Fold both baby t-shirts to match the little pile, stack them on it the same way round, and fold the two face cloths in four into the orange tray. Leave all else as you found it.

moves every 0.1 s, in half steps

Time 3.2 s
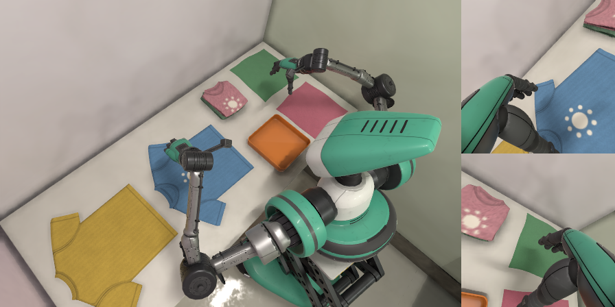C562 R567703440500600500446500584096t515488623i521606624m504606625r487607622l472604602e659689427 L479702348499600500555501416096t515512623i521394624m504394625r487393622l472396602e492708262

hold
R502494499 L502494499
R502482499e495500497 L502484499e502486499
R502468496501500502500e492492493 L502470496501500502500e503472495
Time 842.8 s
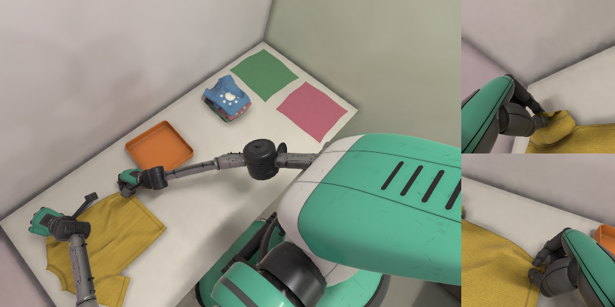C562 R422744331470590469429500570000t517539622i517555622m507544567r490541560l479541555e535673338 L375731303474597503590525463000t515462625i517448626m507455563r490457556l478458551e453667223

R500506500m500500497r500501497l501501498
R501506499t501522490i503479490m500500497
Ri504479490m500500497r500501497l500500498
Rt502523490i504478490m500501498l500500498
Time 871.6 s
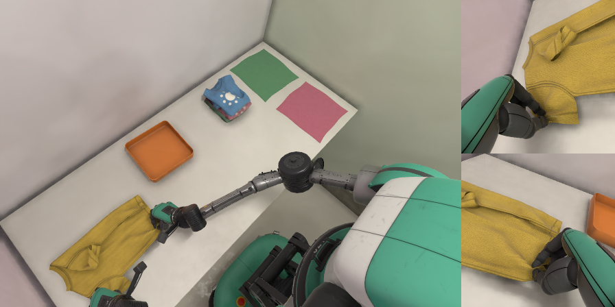C562 R455744301475593472428501569000t511542622i517554624m507545563r490543556l478542551e561678330 L428743249499600497598500480000t514462625i517448626m507455563r490457556l478458551e481653176

R500500506 L494486506499504496500
R500496506499502499500 L493478507497506494500
R499492504497502500500 L492472509498506493500
R497490503496500499500t507520491i504478490 L489470511498506493500
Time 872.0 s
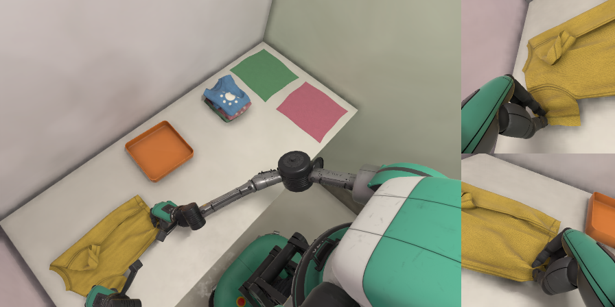C562 R455743302475592471429503570000t511542622i517554624m507545563r490543556l478542551e562677331 L426739250503600495597496477000t514462625i517448626m507455563r490457556l478458551e480652176

R497488506496500499500t506513495i502486494m500500499r500501499 L486472514497508492500
R497490506496500499500t506508498i502490497 L483474517497508489500
R497492506 L482478519497508489500
R496492507497500500500 L480478520497510492500
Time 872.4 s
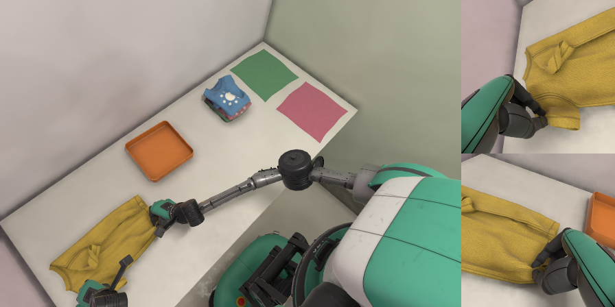C562 R454741302476592468429505570000t511541623i517554624m507545562r490543555l478542551e561676332 L423734253510599493595488472000t515462625i517448626m507455563r490457556l478458551e479653178

R497492509496500499500t505510497i501489496m500500501 L479482522497510492500
R497494509496500499500 L479486522496508490500
R494496509496500499500t505511497 L478490523496508490500
R493496507 L475490523496510490500
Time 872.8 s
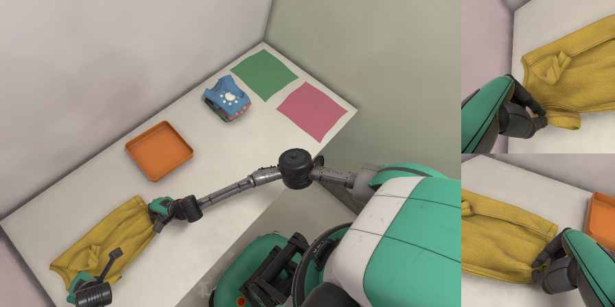C562 R453740304477591466429508570000t511541623i517553625m507545563r490543555l478542551e561676332 L419731257516598490592481466000t515462625i517448626m507455563r490457556l478458551e477657183

R493494507496500499500 L473492524496510490500
R494496509 L475494526496510490500
R494498509497500500500i502488495 L475498526496510490500
R494500509497502500500t505511496 L476500524494512489500
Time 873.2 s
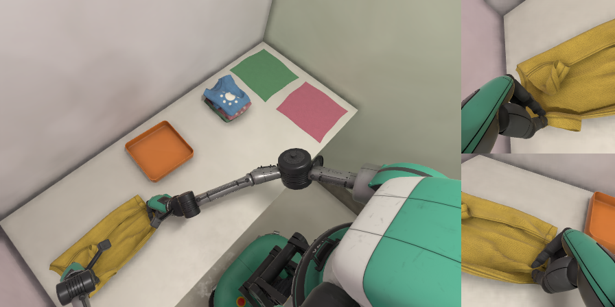C562 R452739306477590464429510570000t511541623i516554625m507545563r490543555l478542551e561675332 L414730262523596486588473460000t515462625i517448626m507455563r490457556l478458551e474663191

R493498507497502500500 L478502526494512489500
R494500509497500500500 L476506524494510489500
R493502510497500500500 L476510524494510492500
R493504510497500500500 L476510524494512492500
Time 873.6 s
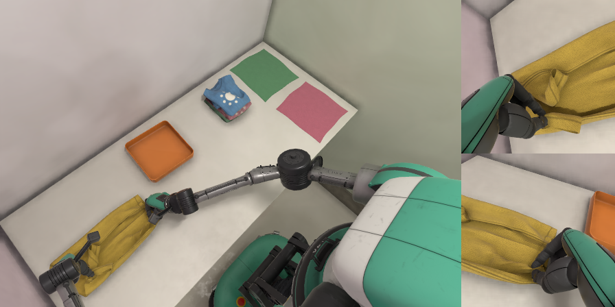C562 R450739307477590462429512570000t511541623i516554625m507545563r490543555l478542551e560675331 L409731266530593480582464455000t515462625i517448626m507455563r490457556l478458551e472666203

R493504510496500501500 L479510522494512492500
R494504509496500501500 L482512519494510492500
R497506509 L488512516494508494500t504467484
R497504506497500500500 L492508511496506496500
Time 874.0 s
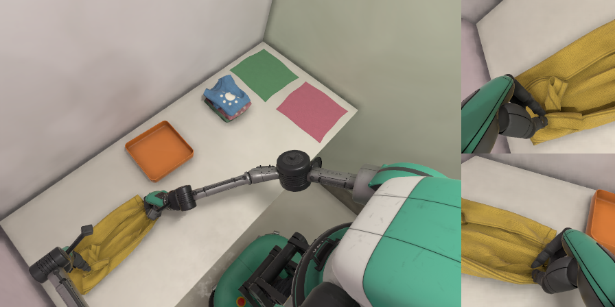C562 R449740309477589460429513570000t511541623i516554625m507545563r490543555l478542551e559675330 L406733270534590474576457450000t515461625i517448626m507455563r490457556l478458551e470667215

L494504506497504497500
R500500500
hold
R500500500
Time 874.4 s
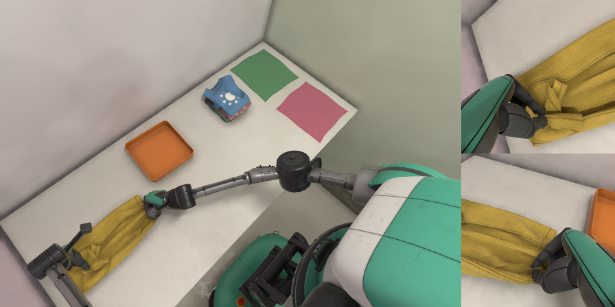C562 R449741309477588459429514569000t511541623i516554625m507545563r490543555l478542551e559675330 L405734271535589472574455450000t515461625i517448626m507455563r490457556l478458551e470667219

hold
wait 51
L499498501501500501500
R499498501 L496498504501502504500
R497498503 L494498509503502506500
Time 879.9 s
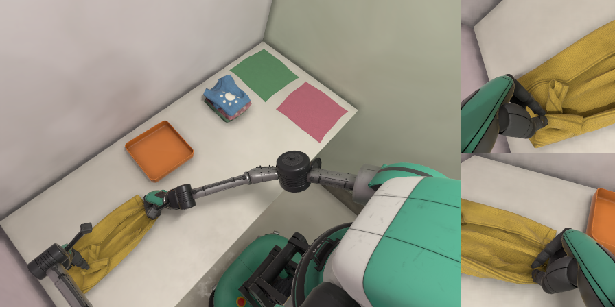C562 R448741309477588459429514569000t511541623i516554625m507545563r490543555l478542551e559675329 L404734271533590473575457449000t515461625i517448626m507455563r490457556l478458551e470667218

R496498504 L493498510503502506500
R494498506500500503500 L492498511504504507500
R494496506 L490498513504504507500
R494496506500500503500 L492498511504504507500
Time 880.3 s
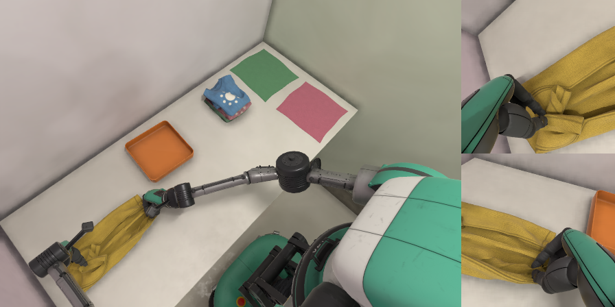C562 R447740310476588459429513569000t511541623i516554625m507545563r490543555l478542551e558674329 L402734274528592474575462446000t515461625i517448626m507455563r490457556l478458551e470667219

R496496504 L492498511504502507500
R496498504 L493498507502502507500
R496498501501500501500 L494498506501502504500
hold
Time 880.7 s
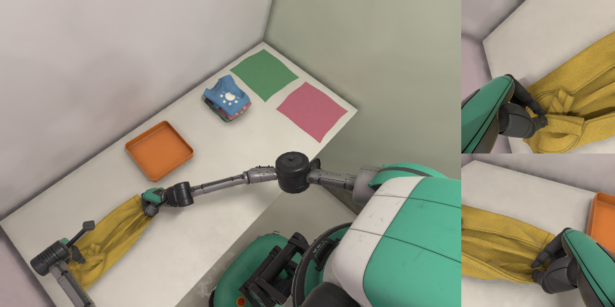C562 R446740311475588459429512569000t511541623i516554625m507545563r490543555l478542551e558674328 L401733275524594475576466444000t515461625i517448626m507455563r490457556l478458551e470667219

L499500501501500501500
hold
hold
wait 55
R501500501 L499500501
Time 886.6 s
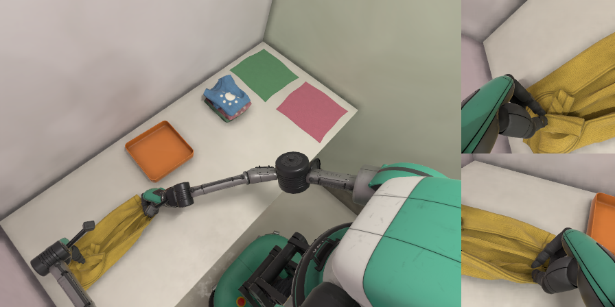C562 R446740311475588459429512569000t511541623i516554625m507545563r490543555l478542551e558674328 L400734275524594476576466444000t515461625i517448626m507455563r490457556l478458551e470667219

R501502501 L497504503501500501500
L497506506
R501502499 L499506504503500503500
R501502499 L496506504
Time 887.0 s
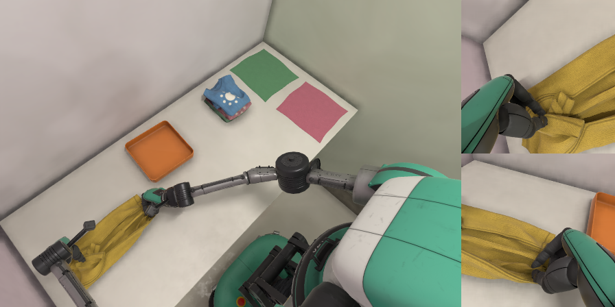C562 R446740311475588459429512569000t511541623i516554625m507545563r490543555l478542551e558674328 L400735276523595477576468444000t515461625i517448626m507455563r490457556l478458551e470668220

L496506501
L497504503500500503500
R500500500
hold
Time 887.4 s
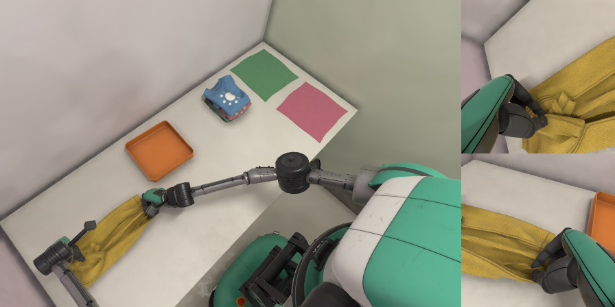C562 R446741311475588459429512569000t511541623i516554625m507545563r490543555l478542551e558674328 L399736277521595477577469444000t515461625i517448626m507455563r490457556l478458551e471668220

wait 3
Rt506509497i502491496m500500501r500499501l500500501 Lt504471487i506529485m500500501r500501501l500500501
Rt505500500i500500499m500500502r500498504 Lt502487494i502513494m500501505r500502503
Rt505489501i499510500m500500506r500498507l501498505 Lt500506499i499492499m500501509r500501505l500501504
Rt504485502i498513501m500499506l501497507 Lt500513500i498482501m500499508r500502506l501502505
Rt502485501i498514501 Lt500515501i498482500m500500503r500501504
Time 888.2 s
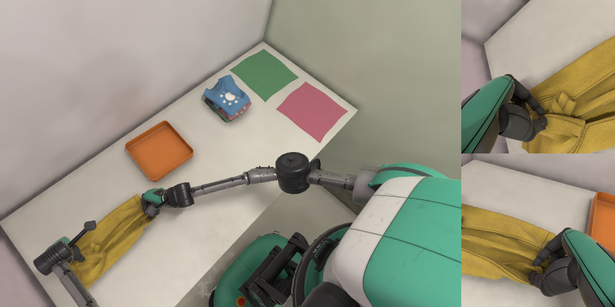C562 R446741311475588459429512569005t515533624i516561625m507545568r490541562l479540555e558674328 L399736277521595477577469444001t515465624i516442625m507456571r490458560l478459554e471668220

Rt500492501i499507501m499500503r500500502l500499504 Lt500511501i499489500m500500502r500500502
Rt500498500r500500502 Lt500504500i500499499r500500502l500500502
Rm500500502r500500502 Lm499500502r500500502
Ri500499500m500500502r500500502 Lt500499500r500500502l500500502
Rm500500502 Lm500500502r500500502
